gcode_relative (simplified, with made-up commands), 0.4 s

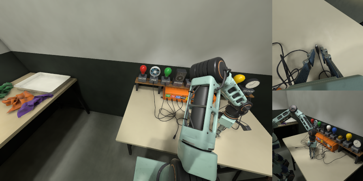R 374 -370 853, -12 -13 -98, -73 68 0, 26. Base. Camera 1 151 1512, 72 14 -68, 19 -98 0

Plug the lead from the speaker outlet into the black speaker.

G91 G1 X-0.3 Y0.1 Z-12.1 A0.0 B0.0 C0.0 S0.0
